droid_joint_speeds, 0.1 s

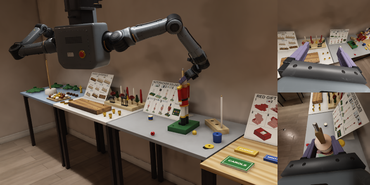R joints -44 115 -17 82 23 63 -114, 417 -502 1137, 17 75 -64, 97 -22 0, 48. L joints 112 115 -79 121 -61 34 -101, 385 452 1428, 69 -55 -48, -62 -78 0, 94. Torso joints 609. Base. Camera -1369 -1187 1532, 84 49 -23, 49 -87 -7

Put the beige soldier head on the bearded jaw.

[0.00, 0.00, 0.00, 0.00, 0.00, 0.00, 0.00, 0.32, 0.00, 0.00, 0.00, 0.00, 0.00, 0.00, 0.00, 0.00, 0.000, 0.000, 0.000, 0.00]
